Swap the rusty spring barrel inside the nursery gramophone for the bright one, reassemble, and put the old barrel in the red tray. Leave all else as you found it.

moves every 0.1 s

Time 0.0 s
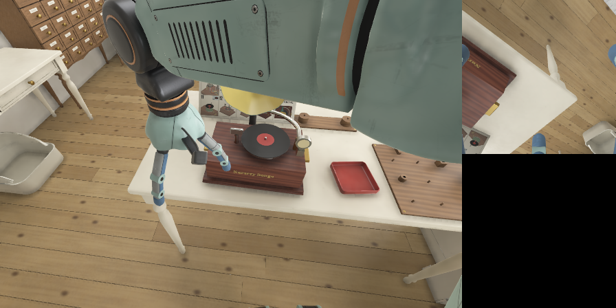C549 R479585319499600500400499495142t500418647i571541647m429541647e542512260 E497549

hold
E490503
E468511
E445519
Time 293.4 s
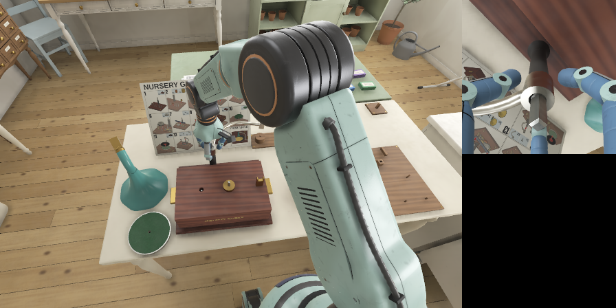C554 R484652369500600500409500458044t500471647i526515647m473516646e521538309 E492554

Rt500506500i496497500
Rt500506500i496497500m504498500
Rt500506500i496498500m504498500
Rt500503500i495498500m504498500
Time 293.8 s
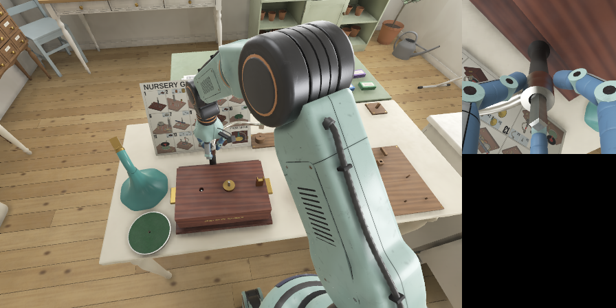C554 R484652369500600500409500458034t500477647i522512647m477514646e521538309 E492554

Rt500500499i495498500m504498500
Ri495498500m504498500
Ri500500499m504498500
Ri501500499m504497500
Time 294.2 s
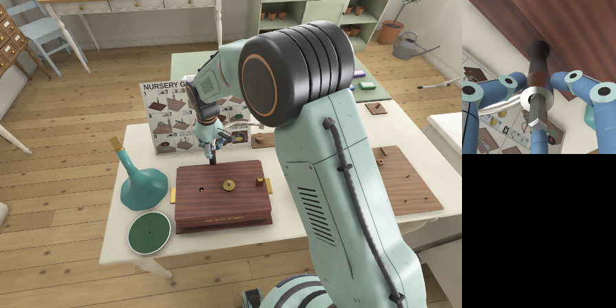C554 R484652369500600500409500458029t500477647i519511647m482511647e521538309 E492554

Rt500506498i492495496m506496497
Rt500520491i474485485m522487486
Rt500527485i466480476m530482477
Rt500530482i464479472m533480473
R500498500501500498500
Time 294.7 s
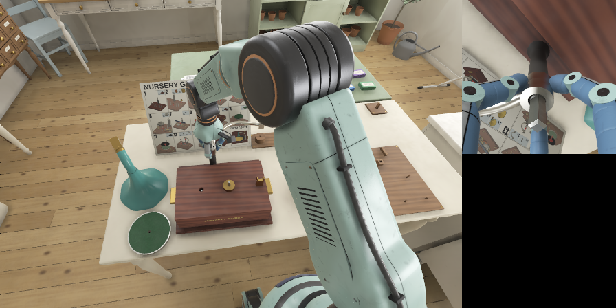C554 R484653369500600500409500458023t500479646i516511646m484510645e521539309 E492554

R499496500504500495500i466478473
R498493500507500492500t500530481i465477470m535479470
R498490499508500490500t500534477i462475465m538478465
R498489499508500490500t500537473i459474459m540476460
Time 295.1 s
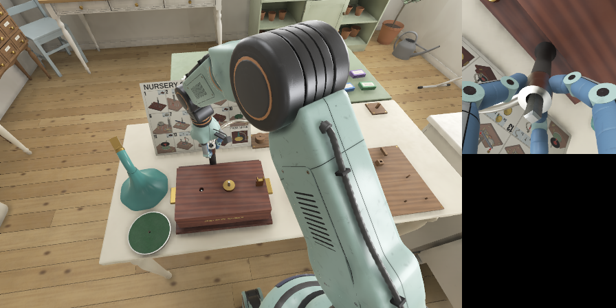C554 R484650369510599508410513459023t500479646i516510645m485509645e518537306 E492554

R498491499508500491500t500535477i462476467m537478467
R499492499506504492500t500538473i459475461m539476462
R499495500503513495500t500539471i458474458m540475459
R499499501501523498500
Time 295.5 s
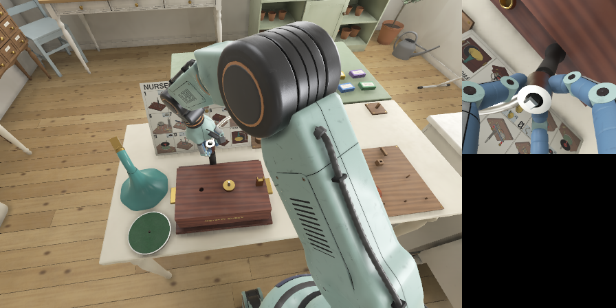C554 R484647369521597513408524468022t500479646i516510645m485510644e515537304 E492554

R499500502501530499500t500538473i459474461m539476462
R500500502501534499500t500534478i464477469m534478470
R500500501501536499500i464477470m534479471
R500500501501537499500m534478471
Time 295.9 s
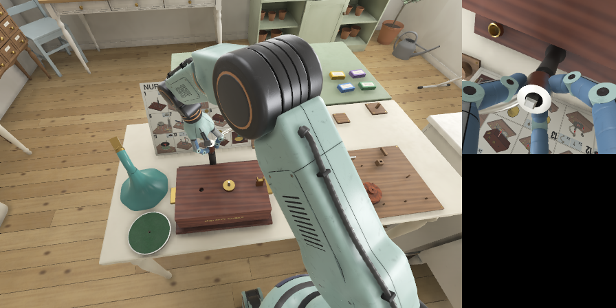C554 R484648369525597502404524516023t500478646i516510645m485509644e513543308 E492554

R500499502500537499500t500530481i468479475m530481476
R500499502500532499500i468479476
R501500501500526498500t500531481
R501499500500517498500t500535477i465477470m534479471
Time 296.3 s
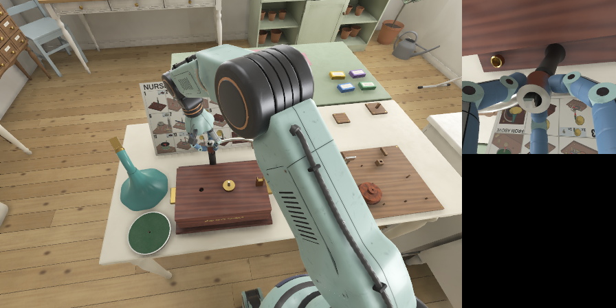C554 R484648369523597490423524559023t500478646i516509645m485509644e513547312 E492554

R500500500500508499500
Ri465477471
Rt500538473i462475465m537477466
Rt500541469i459474459m540475460
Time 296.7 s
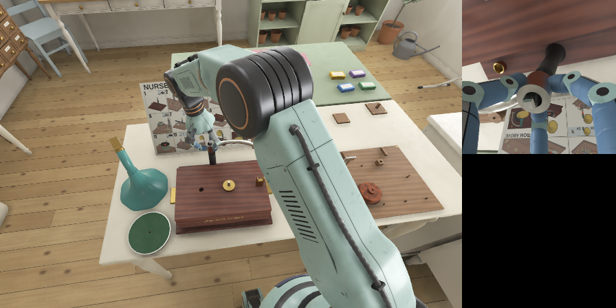C554 R484648369522597488427524564023t500478646i516509645m485509644e513548313 E492554

R500499500500502499500
R500499500500507499500i459474460
R500499500499511499500m539475461
R501499500499513499500
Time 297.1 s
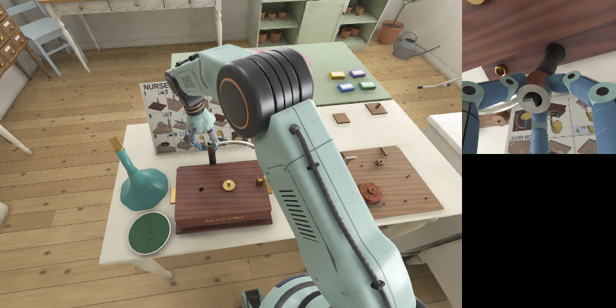C554 R484648369521597486434524571022t500478646i516509645m486509644e514548313 E492554

R501499500500514499500
R500500500501512500500
R500501499501509501500
R501503499503504503500
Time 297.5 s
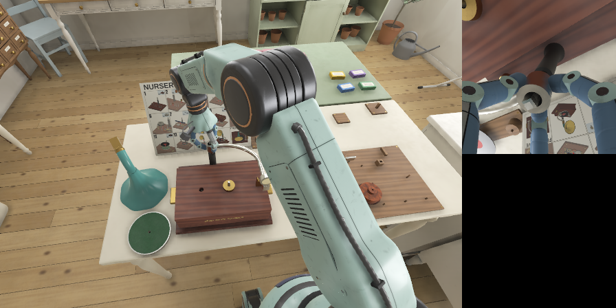C554 R484648369516597484447522582022t500478646i516509645m485509644e515548314 E492554

R501505498504501504500
R501505498504500504500
R501505498504500504500
R501505498505501505500
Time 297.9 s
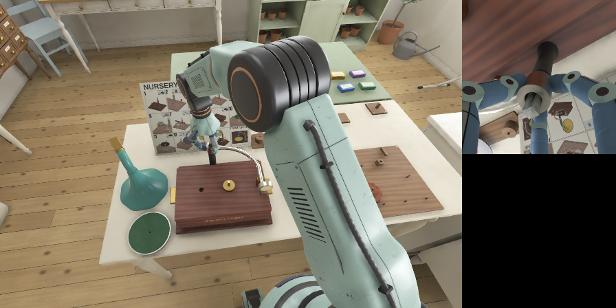C554 R484650369510599490447514584022t500478646i516509645m485509644e518543312 E492554

R500505498504503505500
R500506498504505504500
R500506498503504502500i459473460m538473461
R500504498501502501500
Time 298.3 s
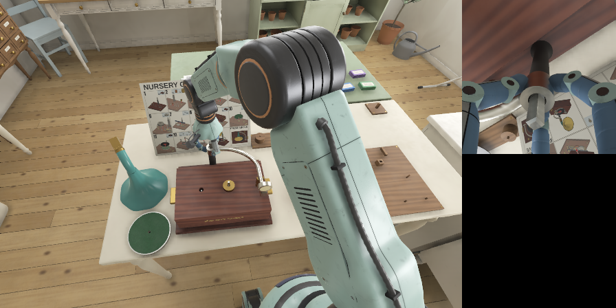C554 R484652369503600497451504587022t500480645i517510645m486511644e519540310 E492554

R499502499
Ri458473458m537472461
hold
R500500500
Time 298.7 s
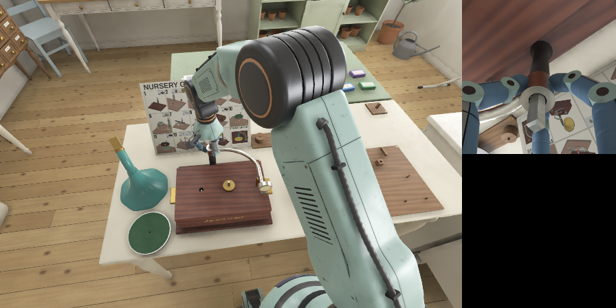C554 R484653369502600497451504587022t500480645i517510646m487511644e520540310 E492554

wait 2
Rm536471462
Rt500528483i468480476m528480478
R499500499t500507497i491494496m507494496
R498501499t500499500i501500500m499501500
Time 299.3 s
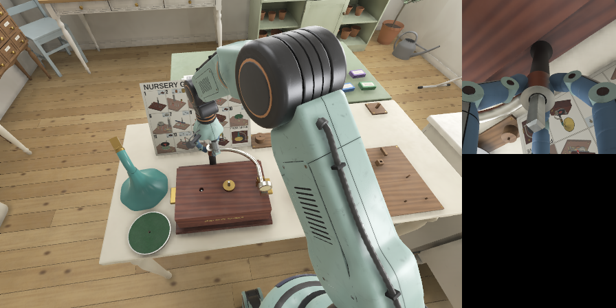C554 R484653369502600497451504587023t500479645i518510646m486511645e520540310 E492554

R499501499t500497500i503501500m497501500
R499498499t500494500i507504500m493503500
R499490500t500479501i519511500m480510501
R499480501t500468501i527516500m468516500
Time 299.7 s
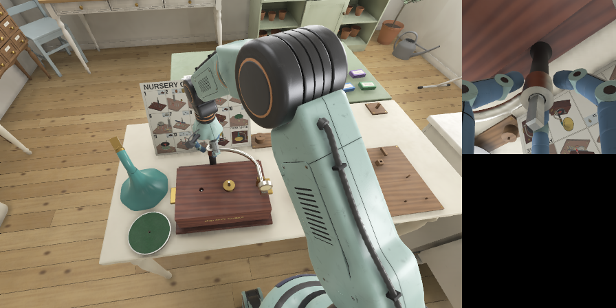C554 R484651369502600497451504587041t500470646i525514646m478515646e520540309 E492554

R500472501t500463501i532519500m465518501
R498467499500501500500t500462500i533519500m465518500
R493465494500506500500t500469498i531518497m469517497
R487468486500511500500t500480496
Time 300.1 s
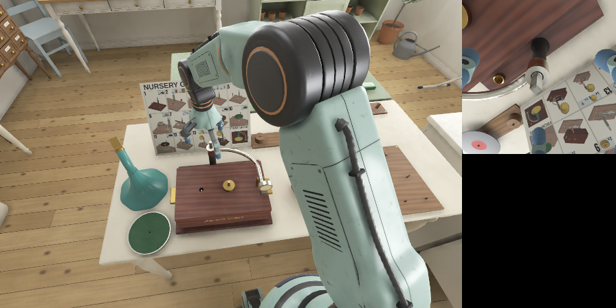C554 R482638368502600497455503589135t500423647i565537647m435538647e522534305 E492554

R479478475501515500500t500490497
R472489467501519500500
R469497464500521500500
R469503464500522500500
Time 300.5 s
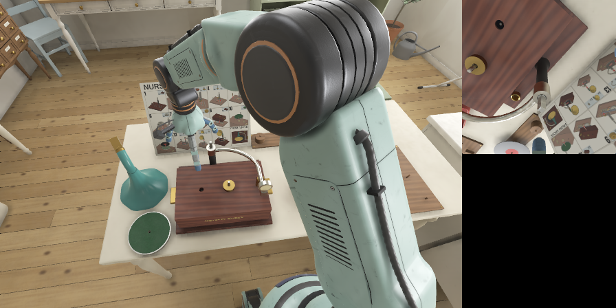C554 R471631355501600498480502598142t500413644i575543644m425543644e519528297 E492554

R470508464500524500500
R470511464500526500500
R471514464500527500500
R471517465501527500500
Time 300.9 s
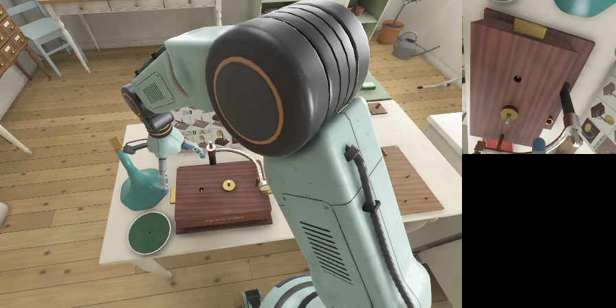C554 R458636339501600498519502598142t500413644i575543644m425543644e513528291 E492554

R472519465501527500500
R472521466500527501500
R473524467500527501500
R475526469501526501500
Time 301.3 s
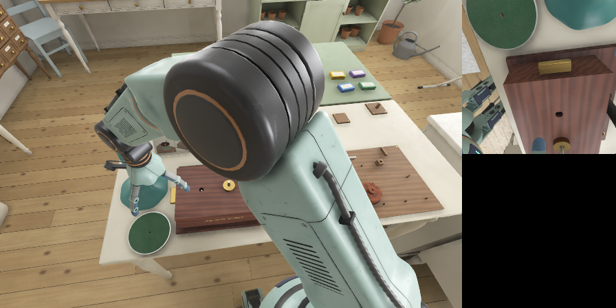C554 R446645324501600499556501583142t500413644i575543644m425543644e505531287 E492554

R476529470501525500500
R478532472500524500500
R480536476500523501500
R483538480501521501500
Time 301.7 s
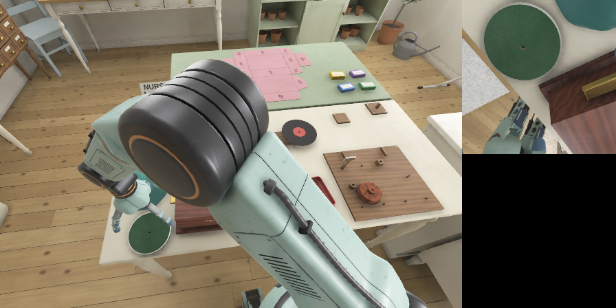C554 R436659312500600499582500557142t500413644i575543644m425543644e494538285 E492554

R487538484501517500500
R492533490500513501500
R496526495500510501500
R499518498500506500500
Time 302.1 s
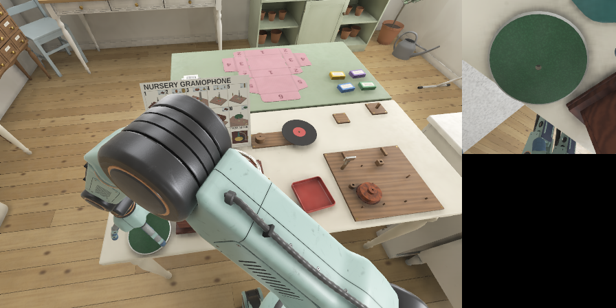C554 R432674307500600500593500538142t500413644i575543644m425543644e487547285 E492554

R500508500
R500502500
hold
hold
R500512500500500501500
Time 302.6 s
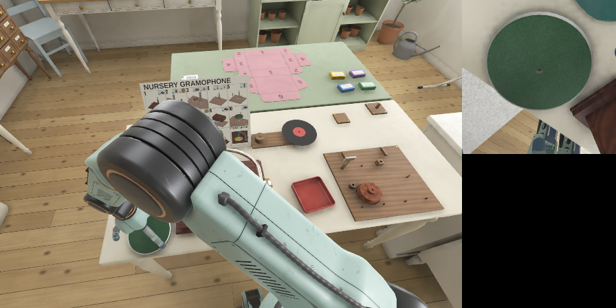C554 R432676307500600500593500536142t500413644i575543644m425543644e486549285 E492554

R501524500
R500527500
R500523500
R500513499
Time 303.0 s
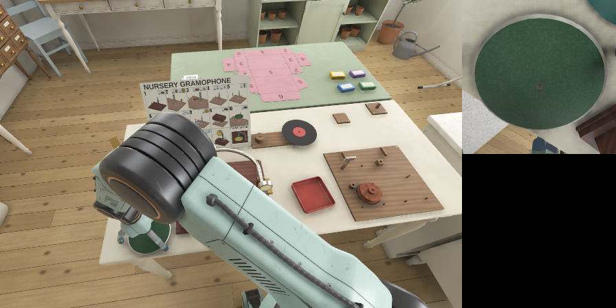C554 R432686307500600500593500536142t500413644i575543644m425543644e482555287 E492554

hold
R500500500
hold
Rt500508503i494497503m505497503
Rt500515503i489494503m510494503
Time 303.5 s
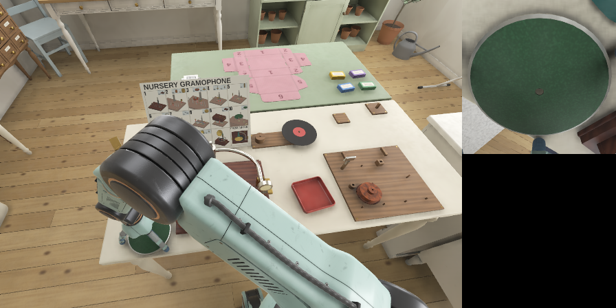C554 R432688307499600500593501536142t500414644i574543645m426543644e482556287 E492554

Ri489494502m510494502
Rt500507500i489494500m511494500
Rt500493499i499498501m501500501
Rt500501502i487492504m512493504
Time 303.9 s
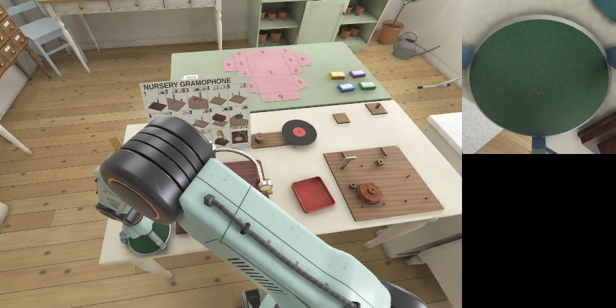C554 R432688307500600500593501536139t500422646i567539645m433538646e482556287 E492554

Rt500513505i475485506m524487506
Rt500522505i466481504m534481504
R500499500
R500489500
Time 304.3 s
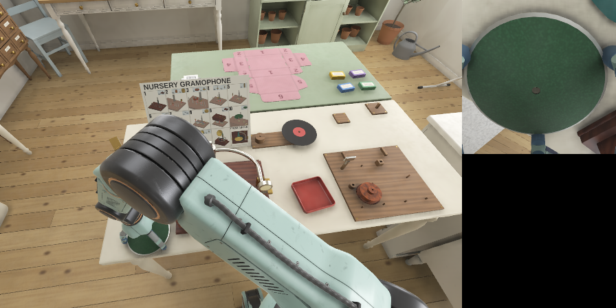C554 R432687307499600500593501536136t500421647i565536647m435536648e482556287 E492554

R500475500500499500500
R501460500500492500500m532484503
R503448501500484500500
R507440503500478500500
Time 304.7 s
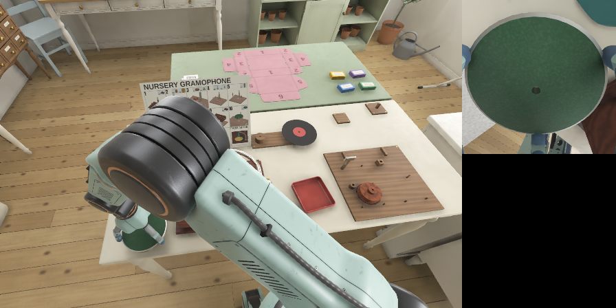C554 R433672307499600500588501547136t500421647i565536647m435536648e488545285 E492554

R511437505500474500500
R517439508500471499500
R523442511500469499500
R533448515500467499500
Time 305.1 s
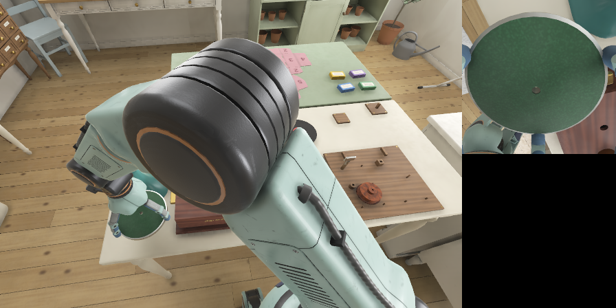C554 R440645310499600500560500580136t500421647i565536647m435536648e502529281 E492554

R541457519500466499500
R549467523500465500500
R555479525500465500500
R557493526500466499500
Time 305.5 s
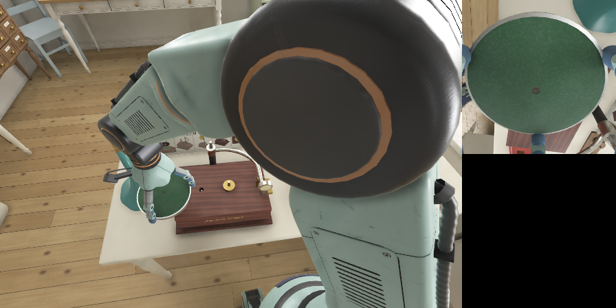C554 R460631319498600500513500599136t500421647i565536647m436536648e520518279 E492554

R558503527500467499500
R556512526500469499500
R555519525500470499500
R552525524500473499500
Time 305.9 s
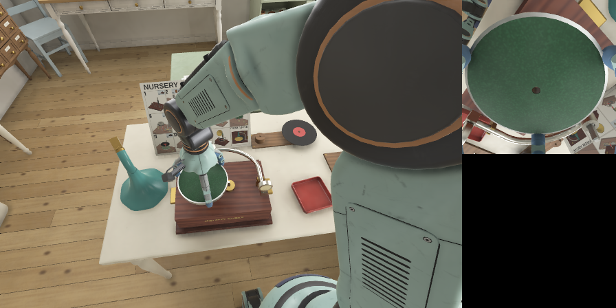C554 R485635330499600500465500594136t500421647i565536647m436536648e530516282 E492554

R546528521500477499500
R534527515501483499500
R520522509501490499500
R509512504
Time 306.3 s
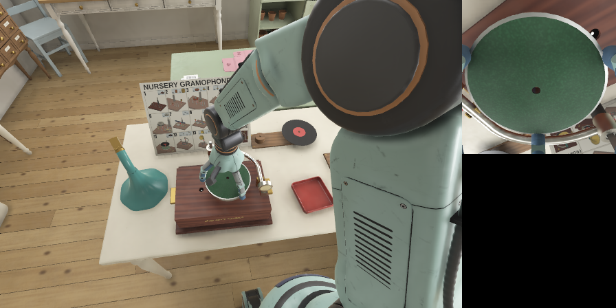C554 R500647337499600500442499581136t500421647i565536647m436536648e532519289 E492554

R503504501500499499500
R500500500
hold
R500500500
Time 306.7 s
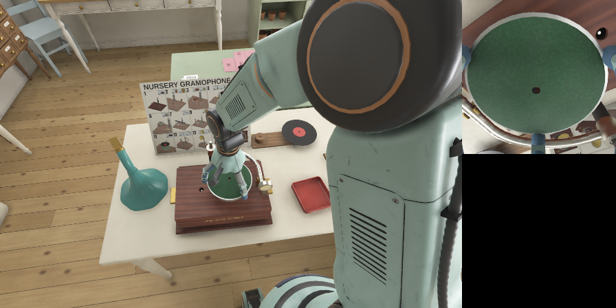C554 R500648338500600500441500581136t500421647i565536647m436536648e531519290 E492554

R500502501
R500504501
R499505501
R499505501
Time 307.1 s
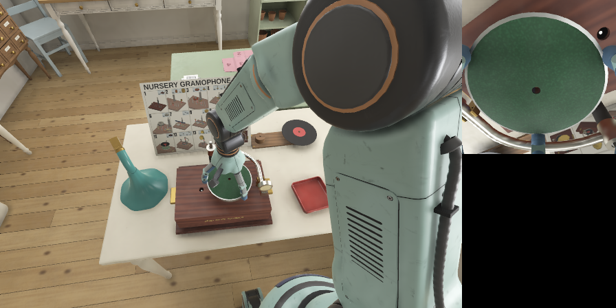C554 R500649338500600500441500581136t500421647i565536647m436536648e531520291 E492554

R499504501
R500504501
R500504501
R500504500
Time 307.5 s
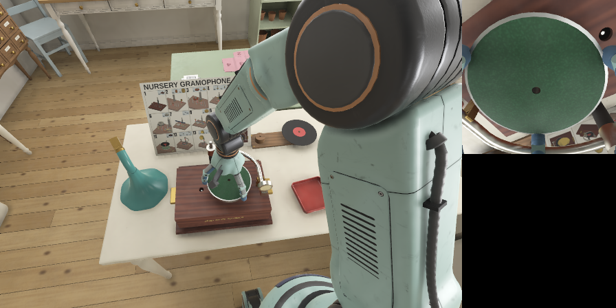C554 R500652338500600500441500581136t500421647i565536647m436536648e530522293 E492554

R500504500
R500504500
R500505500
R500505500
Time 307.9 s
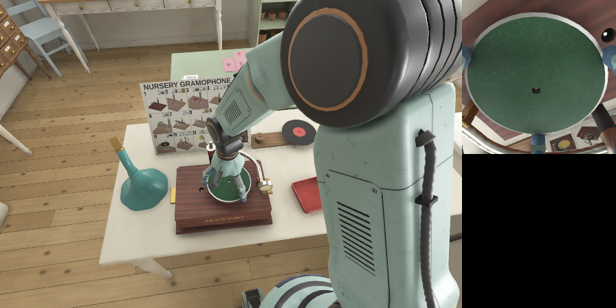C554 R500654339500600500441500581136t500421647i565536647m436536648e529523294 E492554

R500505500
R500504500
R500505499
R500505499
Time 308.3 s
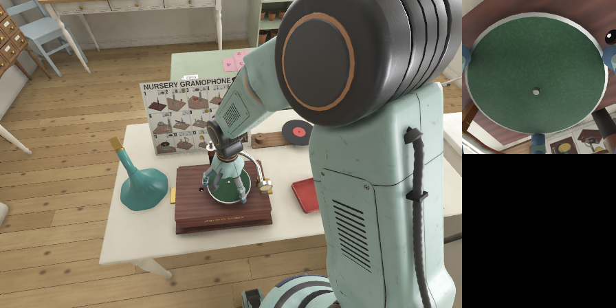C554 R500656339500600500441500581136t500421647i565536647m436536648e528524295 E492554

R500505500
R500504500
R500503500
R500499500
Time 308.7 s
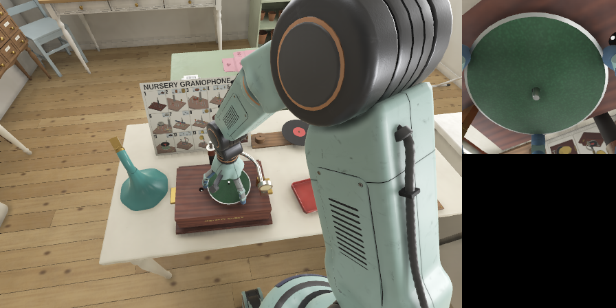C554 R500658339500600500441500581136t500421647i565536647m436536648e527525297 E492554

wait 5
R500500500t500514504i479488504m520489504
Rt500503501i495497501m505497501
Rt500498500i501501500m499501500
R500498500t500497500i503502500m497502500
R500487500t500494498i506504499m494504499
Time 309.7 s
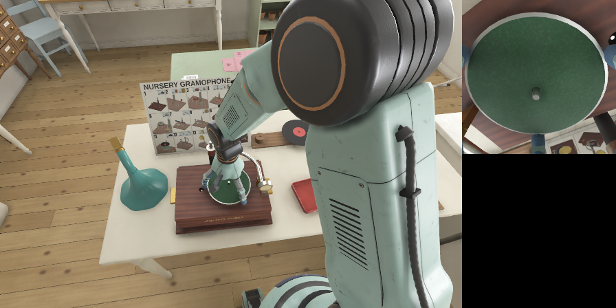C554 R500658338500600500441500581141t500418647i568538647m433537647e528524296 E492554

R501474500t500487492i514509493m486509493
R503460502500501500500t500490493i511508493m488508493
R506452506500503500500t500494496
R515451515500504500500
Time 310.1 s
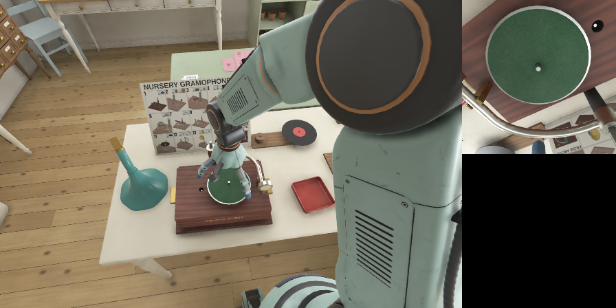C554 R501642340500600501443499582142t500407640i579546641m421545641e534517288 E492554

R525456525500505500500
R535470534500506500500
R541486540500507500500
R543500543500507499500
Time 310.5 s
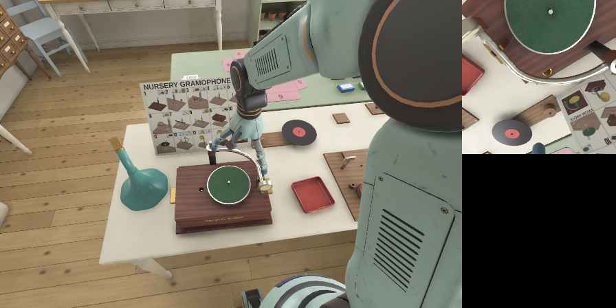C554 R515628353499600500450499587142t500406640i580547640m419546640e541516287 E492554

R543508543500507499500
R543514542500507499500
R542519541501507500500
R542523541501508500500
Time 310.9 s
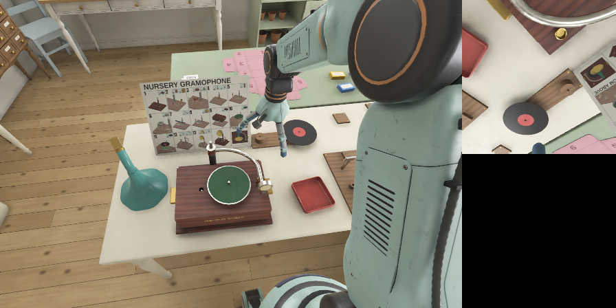C554 R534633372499600500460500592142t500407640i580547640m419546640e546523300 E492554

R541525540501508499500
R540527540501508499500
R540529540501508500500
R539531538501507500500
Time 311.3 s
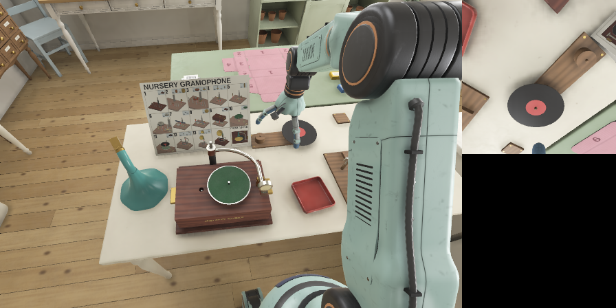C554 R552644389499600500471500596142t500407640i580547640m419546640e553536315 E492554

R538533538501507499500
R537534538502506499500
R537535537502506500500
R534536534501506500500
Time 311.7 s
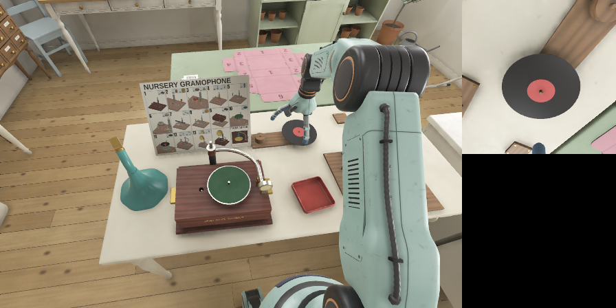C554 R569658406499600501480499598142t500407640i580547640m419546640e561555328 E492554

R530536531501505499500
R522531523501503499500
R514525515501502500500
R505514507
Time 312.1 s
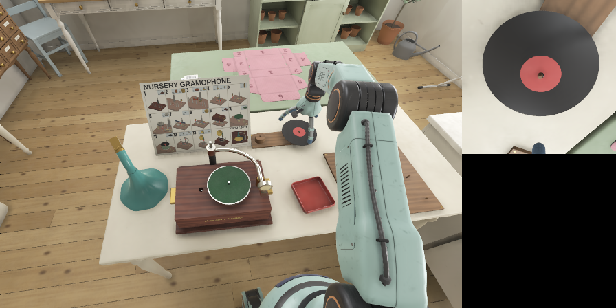C554 R579671416499600501486499599142t500407640i580547640m419546640e567576335 E492554

hold
hold
hold
R500512501500500499500
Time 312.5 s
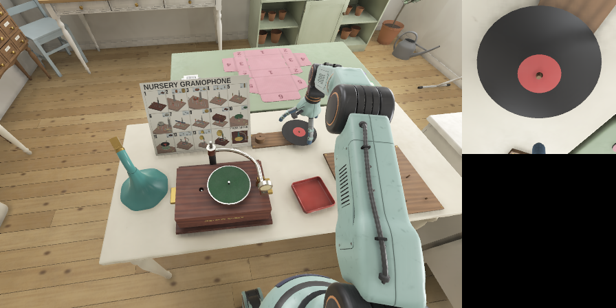C554 R579672416499600501486499599142t500407640i580547640m419546640e567577336 E492554

R500523501499500499500
R499528501
R499523501
R500514500
